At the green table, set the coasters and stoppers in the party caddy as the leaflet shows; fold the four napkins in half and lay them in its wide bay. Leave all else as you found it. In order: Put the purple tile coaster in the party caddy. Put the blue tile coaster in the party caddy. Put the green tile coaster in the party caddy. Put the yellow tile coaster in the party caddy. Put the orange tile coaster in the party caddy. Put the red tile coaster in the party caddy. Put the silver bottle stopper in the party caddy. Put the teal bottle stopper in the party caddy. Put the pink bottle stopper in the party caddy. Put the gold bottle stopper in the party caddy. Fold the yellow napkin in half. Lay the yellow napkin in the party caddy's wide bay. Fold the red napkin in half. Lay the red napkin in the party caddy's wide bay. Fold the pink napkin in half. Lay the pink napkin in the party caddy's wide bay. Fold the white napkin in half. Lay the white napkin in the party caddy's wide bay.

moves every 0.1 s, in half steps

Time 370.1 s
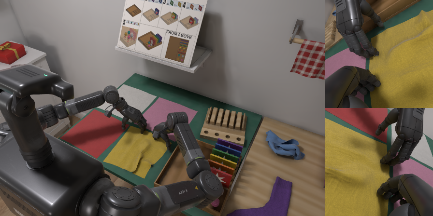C543 R493737447505600493438509578080t515499625i521594626m504594625r487595622l473592608e527694359 L456737469491600502402491520080t515501625i521406625m504406625r487406621l472404607e365692449

L498504499
R499502497 L501502498
hold
R498502499 L502500496
R497502501m500501500 L504500495
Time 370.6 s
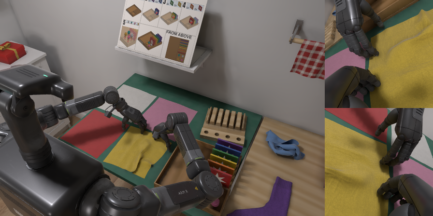C543 R492737447505600494438508578080t515499625i521594626m504593625r487595622l473592608e527694358 L456737469492600502402491520079t515501625i521406625m504406625r487406621l472404607e365692449

R495502502 L504500495
R493502501m500503501 L504500495m500498501
Rm500504501 L505500494m500497501
R493500501m500506501 L505500494m500496501
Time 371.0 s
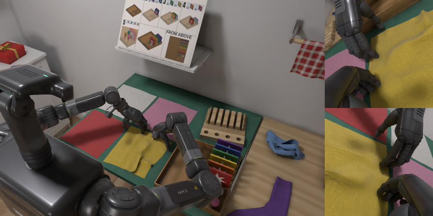C543 R492737448505600494438508578078t515499625i521594626m504590625r487595622l473592608e526694359 L457737469492600502402491519078t515501625i521406625m504409625r487406621l472404607e366693449

R493502501m501507501 L505500494m500494501
R493502501m501507501 L505500494m500494500
R493502501m501508500 L507500494m500493500
R490502502m501509500 L507502494m501493500
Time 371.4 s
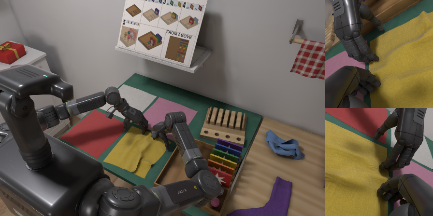C543 R491737448505600494438508578078t515499625i521594626m504591625r487595622l473592608e526694360 L458737468492600502402491519079t515501625i521406625m504408625r487406621l472404607e366693449

Rm501509500 L505502494m501493500
R493502501m501509500 L505500494
R493502501 L505500494
R490502502m500509500 L507500494m500493500
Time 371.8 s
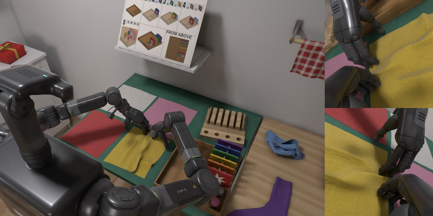C543 R490737449505600494438508578080t515499625i521594626m504593625r487595622l473592608e525694361 L459737467492600502402492519080t515501625i521406625m504406625r487406621l472404607e367693449

R490502502 L507502494m500494500
R492502503498500499500 L505502494
R493502501 L505500494
R493502501 L505500494
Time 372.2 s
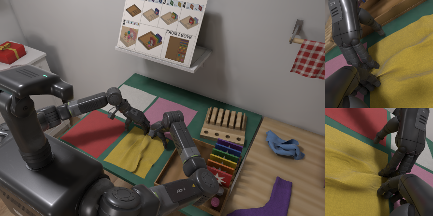C543 R489737450505600494438508578080t515499625i521594626m504595625r487595622l473592608e525694362 L460737467492600502402492519080t515501625i521406625m504405625r487406621l472404607e368693449

R493502501 L507500494
R493502501e500494504
R493502501 L504502495
hold
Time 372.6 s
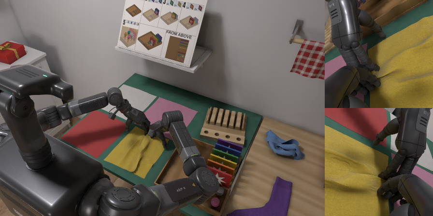C543 R488737450505600494438508578080t515499625i521594626m504594625r487595622l473592608e525693362 L461737466492600502402492519080t515501625i521406625m504406625r487406621l472404607e369693449

hold
hold
R494500499 L503500495
R494498499m501509500 L503496495501502503500m501494500
R494494499 L502494496
